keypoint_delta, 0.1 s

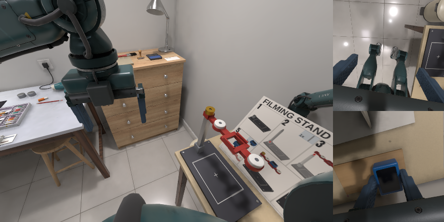R 539 504 425, -5 100 7, -38 -8 92, 42. L -115 211 217, 0 100 0, 98 0 22, 110. Base. Camera 1337, 0 64 77, 100 0 0

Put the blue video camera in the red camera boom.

R498491499496499509504501491 B500500500
